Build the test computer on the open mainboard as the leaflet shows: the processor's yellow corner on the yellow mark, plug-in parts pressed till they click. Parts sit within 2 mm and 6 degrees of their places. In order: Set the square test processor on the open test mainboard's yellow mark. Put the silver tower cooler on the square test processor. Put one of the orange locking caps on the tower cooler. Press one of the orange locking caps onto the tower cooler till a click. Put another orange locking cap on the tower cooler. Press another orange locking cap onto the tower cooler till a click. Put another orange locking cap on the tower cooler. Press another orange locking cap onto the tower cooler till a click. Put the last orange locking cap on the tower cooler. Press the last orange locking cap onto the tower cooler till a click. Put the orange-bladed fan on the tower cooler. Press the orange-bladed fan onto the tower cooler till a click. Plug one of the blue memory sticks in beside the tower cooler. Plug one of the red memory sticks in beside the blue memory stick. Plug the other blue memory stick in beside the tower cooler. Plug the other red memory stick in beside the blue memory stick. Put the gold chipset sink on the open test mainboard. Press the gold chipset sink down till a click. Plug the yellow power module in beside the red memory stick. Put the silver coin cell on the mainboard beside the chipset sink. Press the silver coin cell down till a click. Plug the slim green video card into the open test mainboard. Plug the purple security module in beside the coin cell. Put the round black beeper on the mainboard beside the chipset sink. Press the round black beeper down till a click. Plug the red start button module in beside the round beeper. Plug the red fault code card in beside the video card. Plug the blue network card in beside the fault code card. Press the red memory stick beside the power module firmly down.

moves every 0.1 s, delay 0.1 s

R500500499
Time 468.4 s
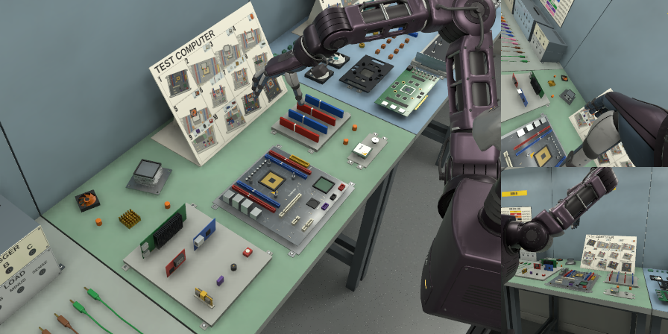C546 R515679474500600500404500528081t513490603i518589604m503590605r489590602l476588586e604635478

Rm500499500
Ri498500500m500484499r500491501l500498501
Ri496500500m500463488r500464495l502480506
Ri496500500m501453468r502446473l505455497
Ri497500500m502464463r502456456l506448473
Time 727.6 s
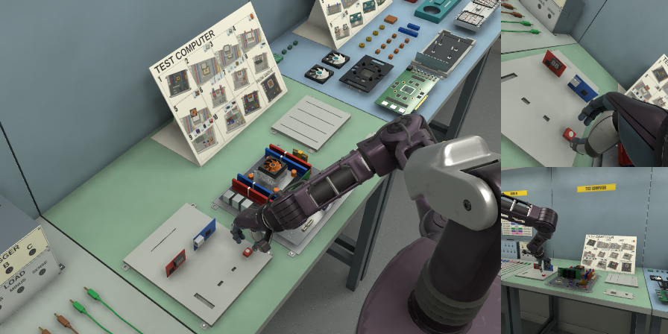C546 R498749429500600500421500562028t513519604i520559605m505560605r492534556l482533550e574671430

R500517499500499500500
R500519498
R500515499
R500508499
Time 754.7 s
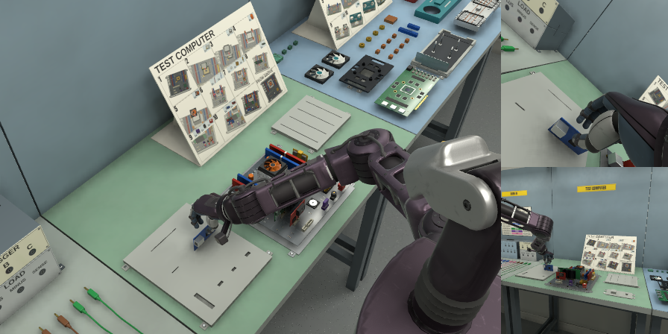C546 R473745438486598511422482561016t512525605i520553606m505553606r492534555l482532550e558678427

R500503498500500500500
hold
R500499499
hold
Rt500504500i500494500m500494500
hold
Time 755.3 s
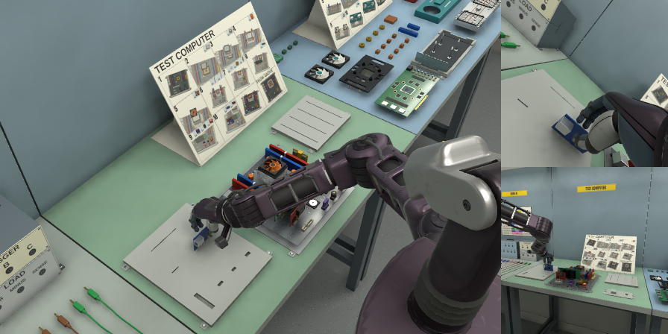C546 R472748438486598511422482561015t513525604i520553606m505553606r492534555l482532550e557679426

Ri499494500m500494500
Rt500504500i499493499m500494499
Rt500504500m500494499
Rt500504500i500495500m500495500
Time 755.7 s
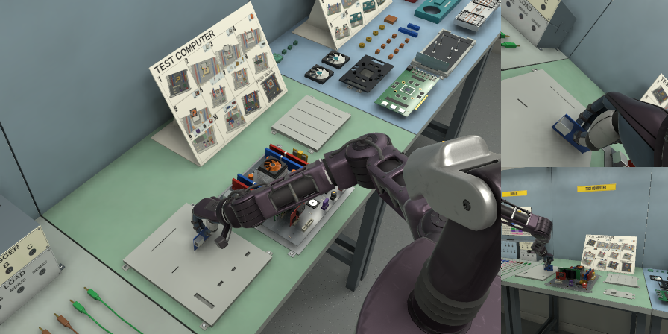C546 R472748438486598511422482561004t513529604i520546606m505546605r492534555l482532550e557679426

Rt500504500i500499500m500499500
Rt500502499m500499499
Rt501506497i499497498m500497497r500500499l500501499
Rt501510496i498494498m500494497r500500497l501500498
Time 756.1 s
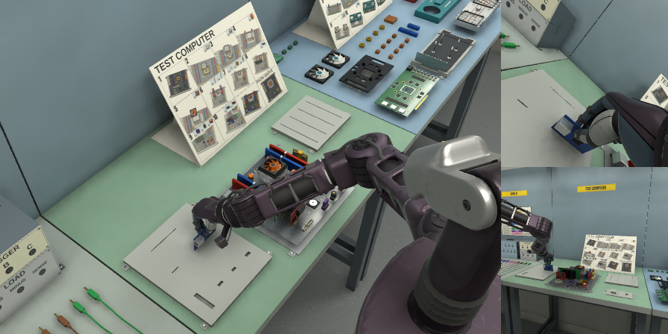C546 R472748438486598511422482561000t513532605i520544606m505544606r492534555l482532550e557679426

R500499499t501511496i498494497
R500497499t501510497l501500498
R500494499r500500498l501500498
R500490499i499495498m499495497r500500498
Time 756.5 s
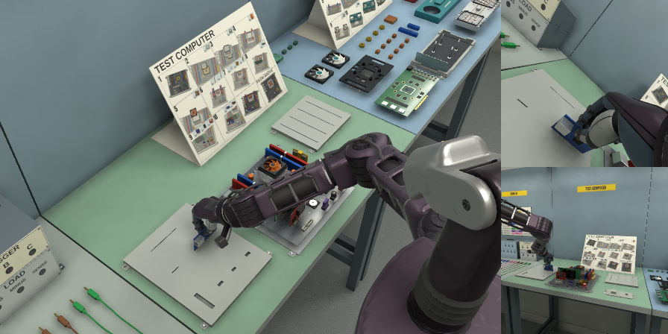C546 R472748439486598511422483561000t513533604i519543605m506543605r492534553l483533548e557679426

R501483499r500500498l500500498
R503472499
R509461500r500500498l500500498e514476510
R518453501e524469512
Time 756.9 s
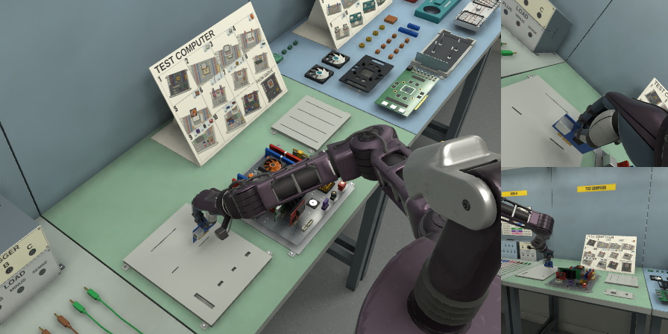C546 R473739439486598511422482561000t513533604i519543605m505543605r492534550l482533545e559676428

R531454503
R545461506r500501498l500501499
R555473508
R561483509
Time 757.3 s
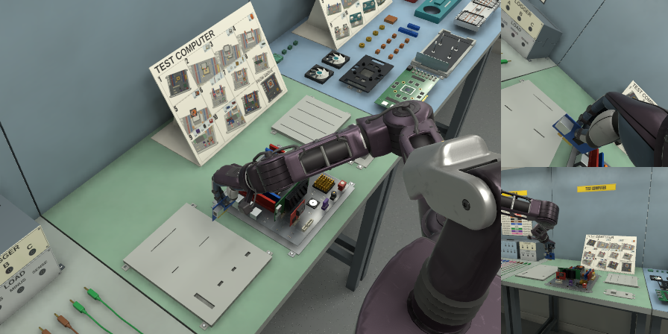C546 R488722441486598511422482561000t513533604i519543605m505543605r492534548l482533544e573664432

R563493508
R564500508
R563508508
R560516509
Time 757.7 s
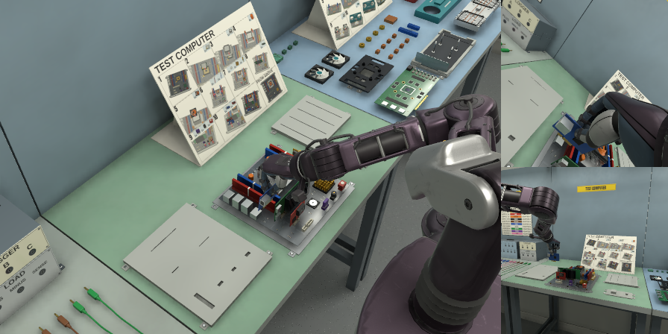C546 R514720445486598511422482561000t513533604i519543605m505543605r492535548l482534544e598658427

R552527507
R538536506499501499500
R523539503
R511535501
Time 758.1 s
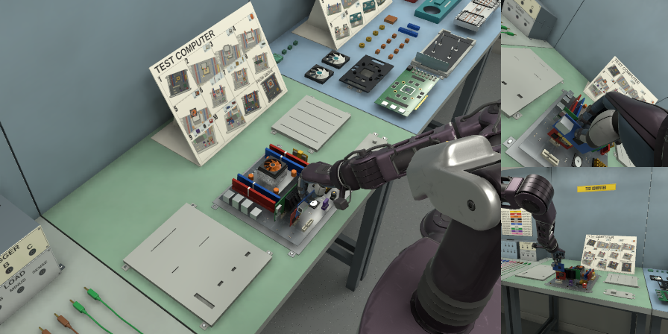C546 R533732448486599511423483561000t513533604i519543605m505543605r492535548l482534544e612654421

R503524500
R500511499
hold
R499499499
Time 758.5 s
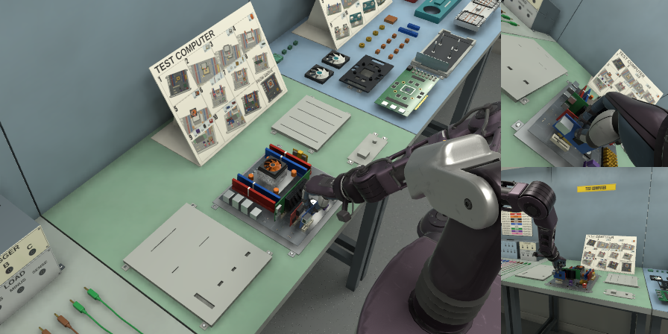C546 R535740448487599510423483561000t513533604i519543605m505543605r492535548l482534544e609657422

hold
hold
hold
R498499500
hold
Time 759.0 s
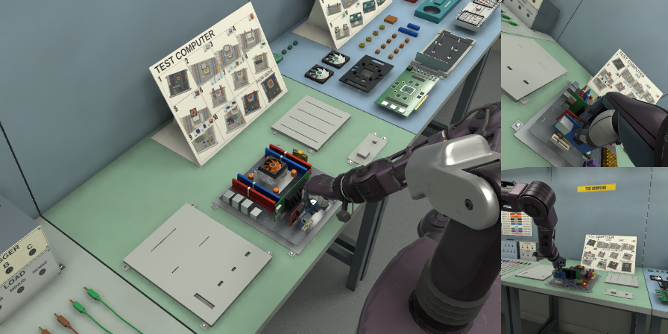C546 R535740448487599510423483561000t513533604i519543605m505543605r492535548l482534544e609657422

hold
hold
R501501499500497500500
R502503499500494500500
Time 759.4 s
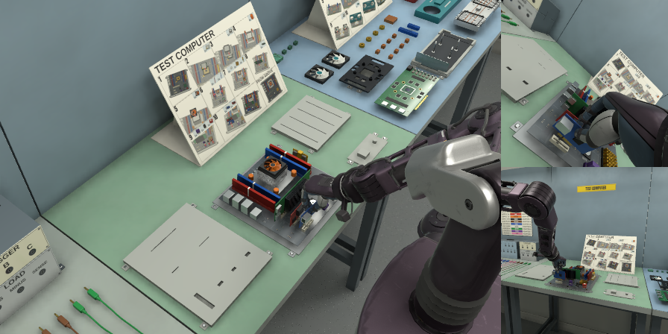C546 R535740448487599510423483561000t513533604i519543605m505543605r492535548l482534544e609657422

R502504499
R500505499
R499505499
R499504499
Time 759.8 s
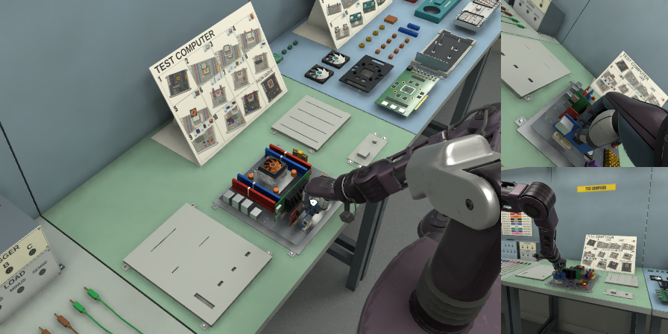C546 R535742448486599510420483557000t513533604i519543605m505543605r492535548l482534544e609657422

R498503500
R497503501
hold
hold
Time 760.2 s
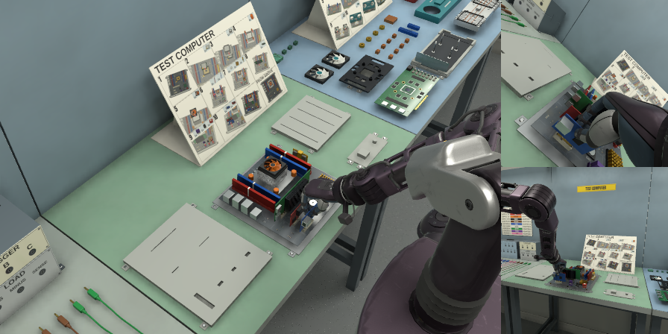C546 R535744449486599510420483557000t513533604i519543605m505543605r492535548l482534544e608659423

R499500499
hold
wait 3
R500499498t500510496m499496498r499501499l500501499
hold
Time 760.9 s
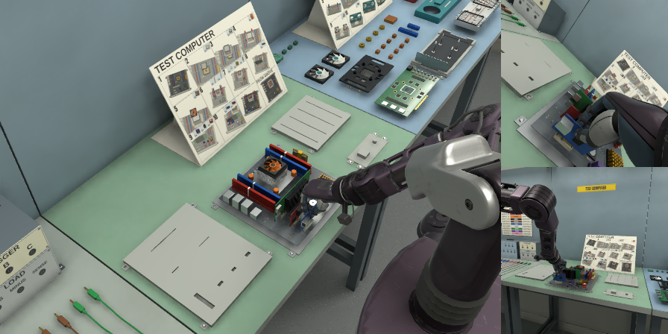C546 R535744449486599510420483557000t513533604i519543605m505543605r492535548l482534544e608659423

hold
hold
R499502500t502518492i498491496m500492496r500501501l500500501
R499504500t504528485i497485493m499486492
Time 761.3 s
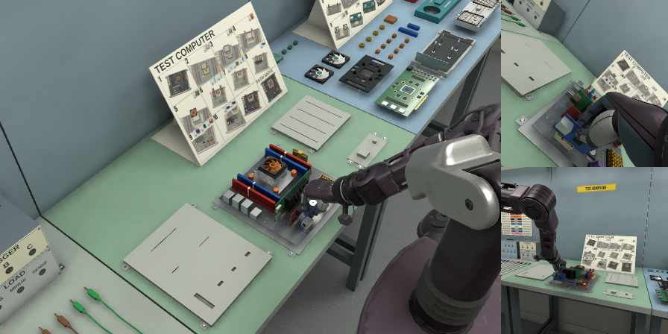C546 R535744448486599510420483557000t512533604i519543605m504543605r491535547l482535543e608659423

R499506499t504531482i496483491m499485490r500501500
R500507499
R500508499i497483491m498485490l500501499
R500510500t504529483
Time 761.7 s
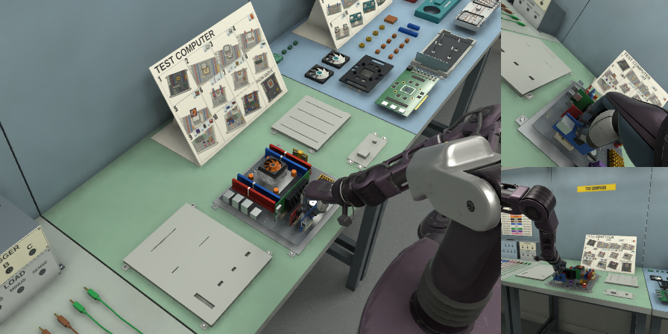C546 R535745448486598510420483557000t512535603i519543605m505542604r491536548l482535544e607659423

R500512500
R500514500t505530482
R500516500
R500517500
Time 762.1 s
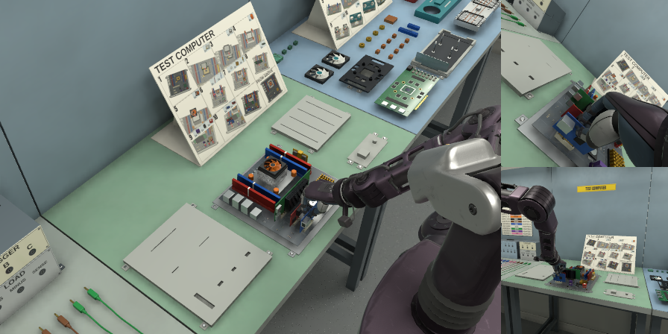C546 R535745448485598511420482557000t513535603i519543605m505543604r491536547l481536543e607660423

hold
R499516500
R499516500
hold
hold
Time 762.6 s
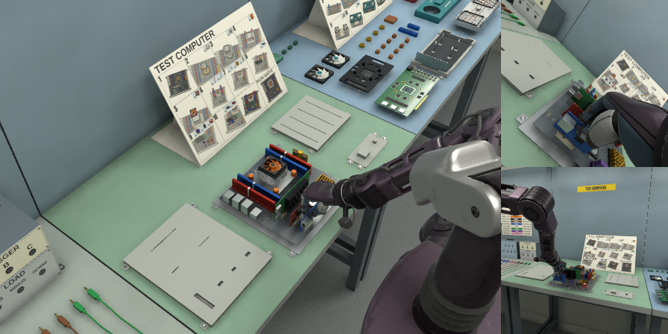C546 R535746448485598511420481557000t513537602i520544605m505544604r491536547l481536543e606660423

R499511500
R499506499
R498501499
R498496499
R498496499
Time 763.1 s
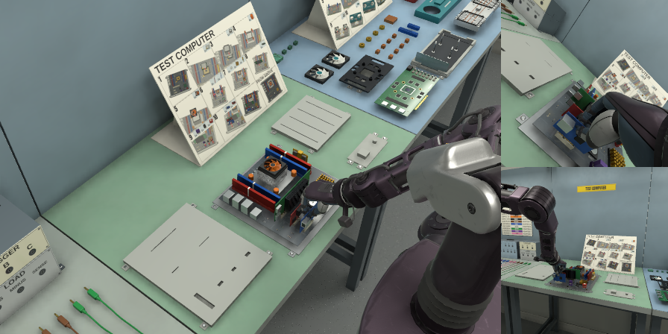C546 R535746448486598510420482557000t513536602i520544605m505544604r491536547l481536543e607660423

hold
hold
hold
Rt502516493i498491497m499492496
R499497499t500501500i500501500m500500501
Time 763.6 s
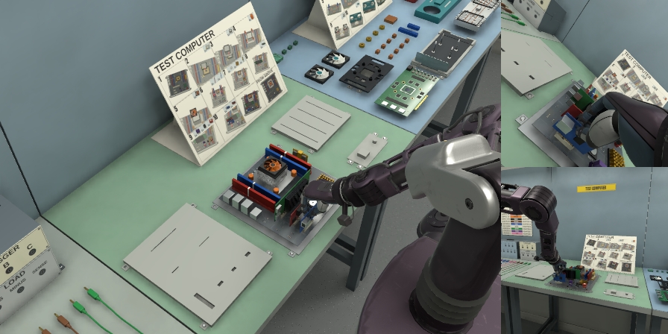C546 R535745449486599510420483557000t513535603i520544605m505543605r491536547l481536543e607659423

Rt500498500i500502500m500502500
Rt500497499i500504499m500504499
Ri500503500m500503499
hold
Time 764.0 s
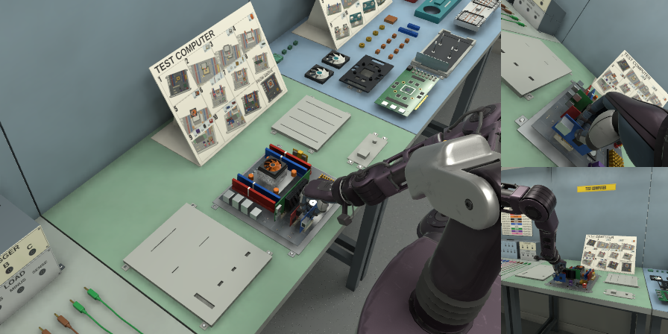C546 R535744448486599510420483557002t513532603i520546605m505546605r491536547l481536543e607659423

R500499499
R500498499t500499501i500502500m500502500r500498502l501498502
R499495499t500499502r500499502l501497503
R499491499t500498502r500498505l500499503
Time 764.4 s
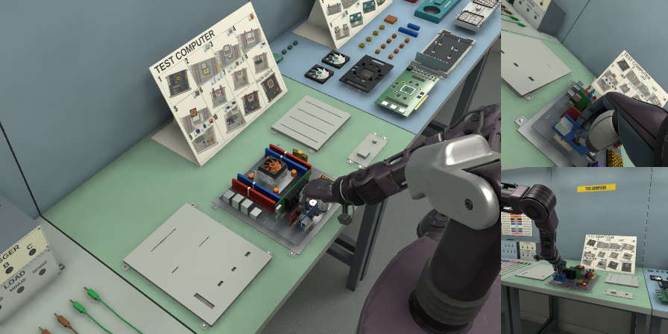C546 R535744448486599510420483557004t513531603i520548606m505548605r491536548l481535543e608659423

R500486505500501499500m500501501r500499503l500499502
R501481516499504499500l500500502
R502481530498510498500r500500502l500501503
R503484543497515496500l500501503
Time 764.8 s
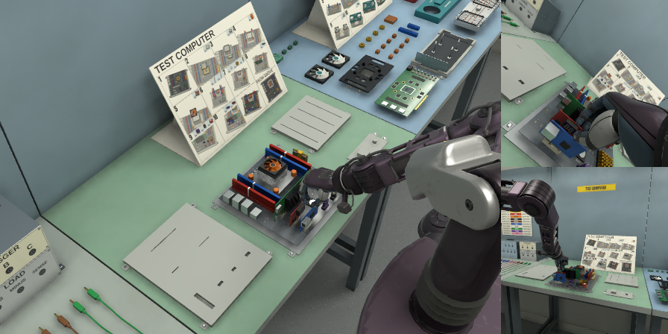C546 R535739451487599509421484559008t512529604i520550605m505550605r491534552l482533546e609656422

R503487546497516496500l501500501
R503490540497513497500r500500502l501500501
R502493526498508498500
Rl500500501
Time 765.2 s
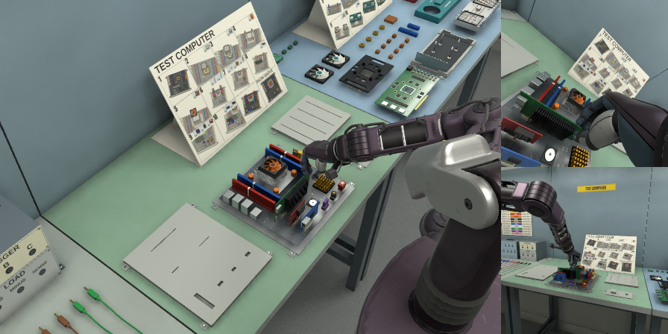C546 R537733470494600506435491575008t513529605i520550605m505550606r491534554l482534549e607656424

Rr500500501l500499501
R500500499
R500500499500501500500
hold
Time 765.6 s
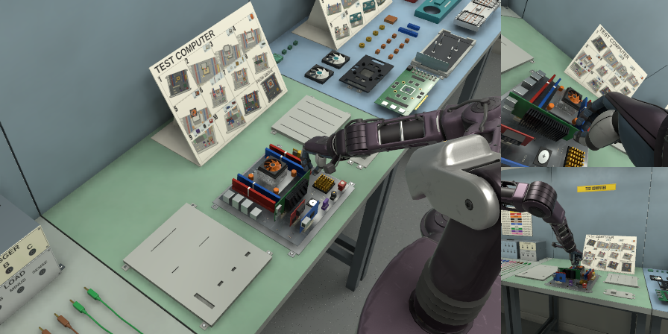C546 R537732472494600506436492576008t513529605i520550605m505550606r492534555l482533550e606656424

hold
B501500500
B510500500
B524500500
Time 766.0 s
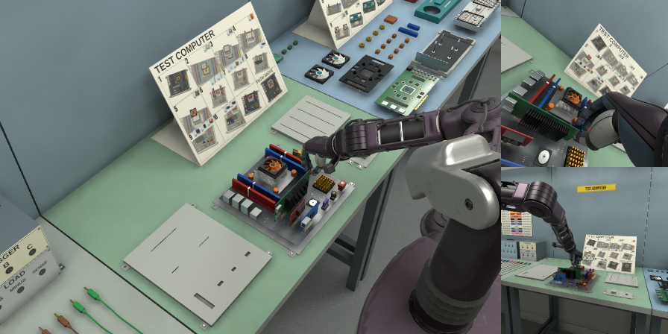C546 R537732472494600506437492577008t513529605i520550605m505550606r492534555l482533550e605656424

B534500500
B535499501
B526499501
hold
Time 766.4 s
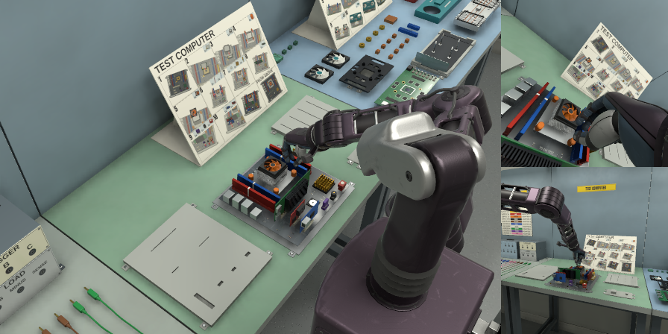C546 R526733480495600506436492577008t513529605i520550605m505550606r492534555l482533550e595656432

hold
hold
hold
hold
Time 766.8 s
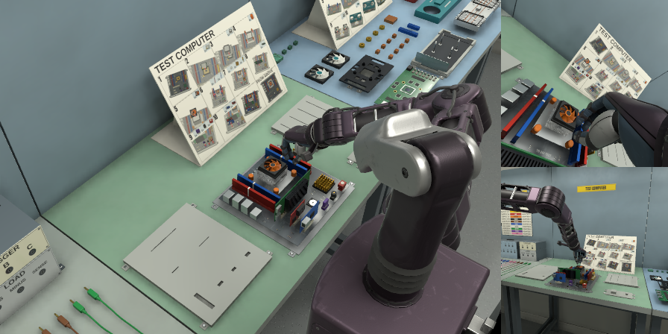C546 R526732480494600507437491577008t513529605i520550605m505550606r492534555l482533550e594656433

hold
hold
hold
R502502514499504499500t500498500i500502500m500502500
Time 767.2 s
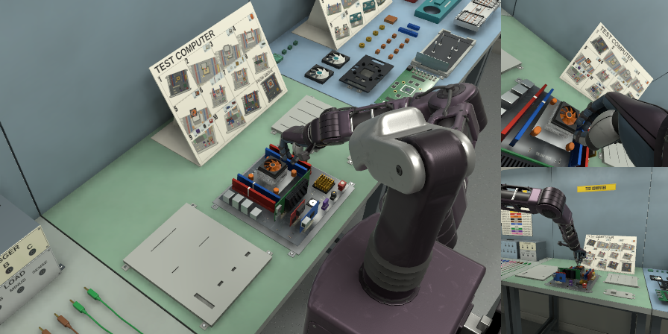C546 R525733481495600506436492577008t513529605i520550605m505550606r492534555l482533550e593656434

R503507531498509498500t500486500i500514500m500514500
R504511546497514497500t500483500i500516500m500517500
R505513550496517497500
R504516539497514498500i500506500
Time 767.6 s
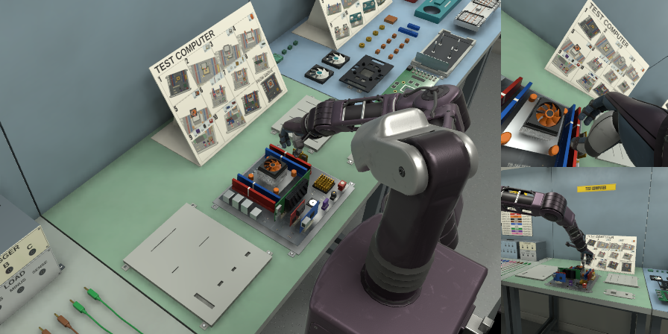C546 R527736495498600503448497585034t512516605i520563606m505563606r492534555l482533550e587659436

R502517523498508499500
R501512510500504499500
hold
R501500499
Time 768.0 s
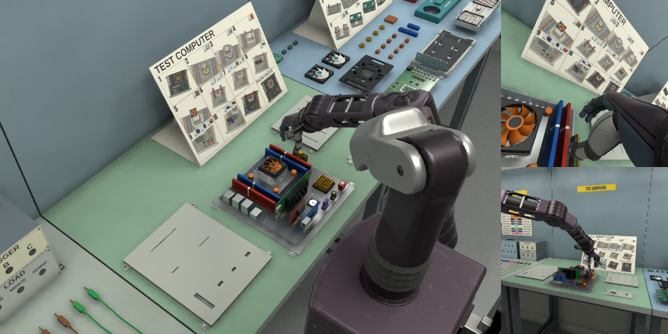C546 R527742504499600500457500590042t512512605i520566606m505567606r492534555l482533550e576664439

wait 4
R500499498
hold
hold
R499505498500501499500
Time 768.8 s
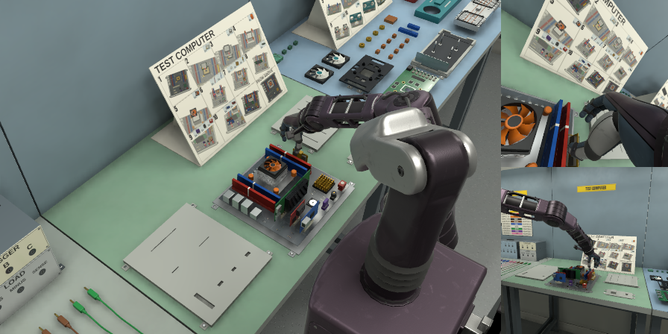C546 R528742504500600500458500591042t512512605i520566606m505567606r492534555l482533550e576664439

R498510498500502497500
R498512498
R499510498
R500507499
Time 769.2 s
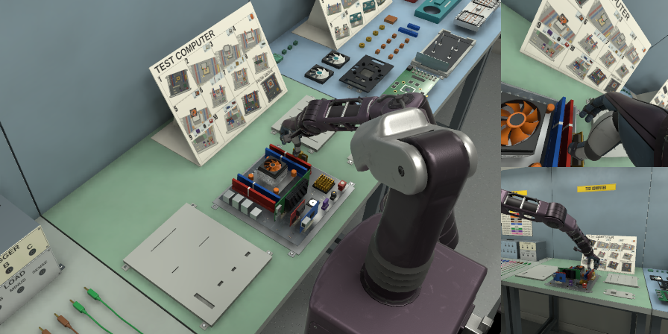C546 R527745504502600500459501591042t512512605i520566606m505567606r492534555l482533550e574666439

R500504499
R501503499
R501503500
R502503502
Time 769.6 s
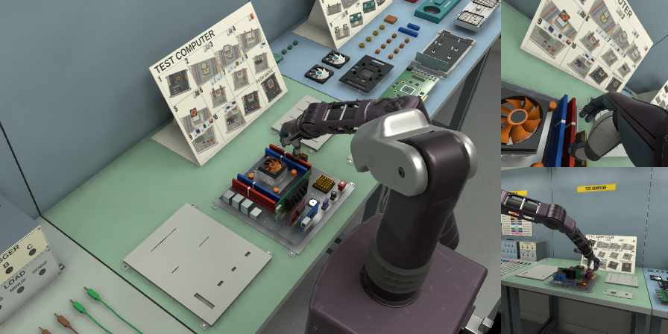C546 R528747504503600500459501591042t512512604i520566606m505567606r492534555l482533550e572667439

R502503502
R502503501t500501500
R501502500t499502500
R501500500
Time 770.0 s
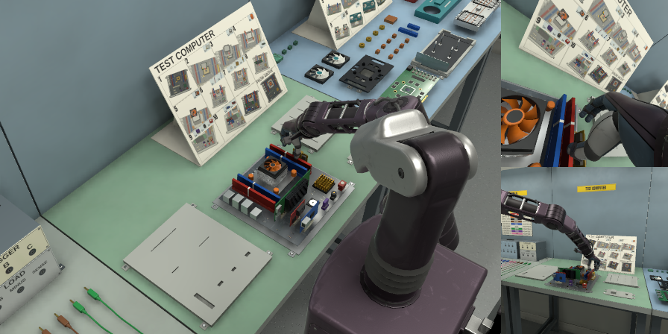C546 R528747505502600500460501591043t514511604i520566606m505567606r492534555l482533550e572667439

R501496500
R501488500
R500482499
R499486498
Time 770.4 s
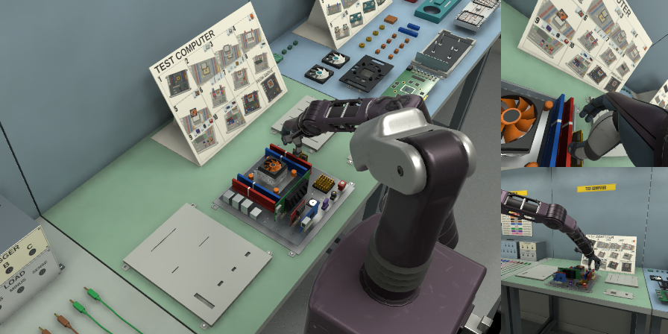C546 R529745505503600500459501591041t513513604i520566606m505567606r492534555l482533550e574666439

R499493498t500499500
hold
hold
hold
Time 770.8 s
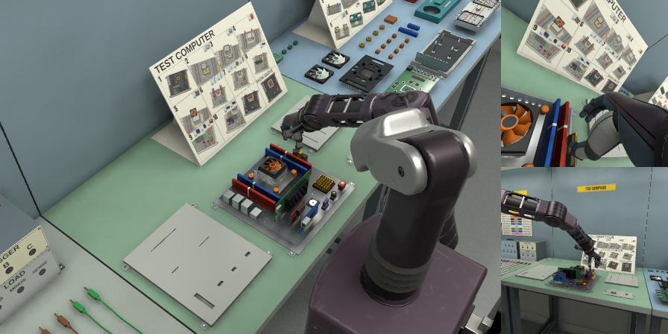C546 R528742505503600500459501591041t513512604i520566606m505567606r492534555l482533550e575665439

R500488495t500496500i500505500m500504500
R501476491
R502464485
R502459480
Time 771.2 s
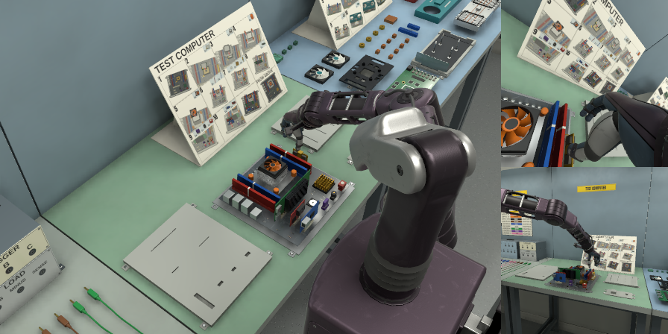C546 R528737504503600500459501591047t512510604i520570606m505569606r492534555l482533550e578662439

R502459478
R502462479
R502469483
R501476487
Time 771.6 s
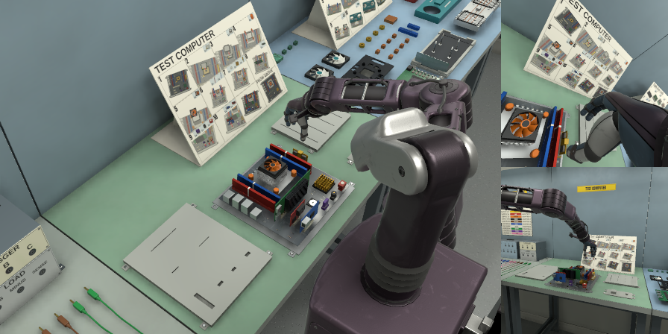C546 R529721496503600501459500591050t512508604i520571606m505571606r492534555l482533550e589655436

R500487492
hold
hold
hold
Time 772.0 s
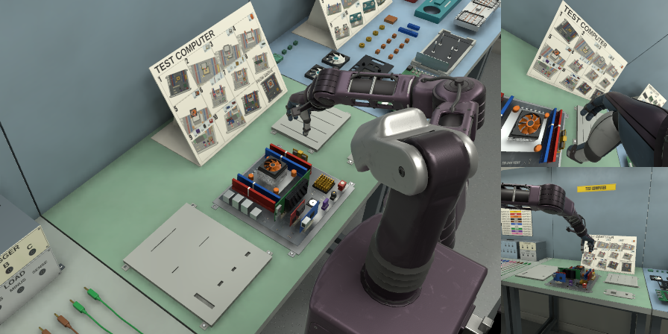C546 R530714493502600501459500591050t512508604i520571606m505571606r492534555l482533550e593653434

hold
hold
hold
hold
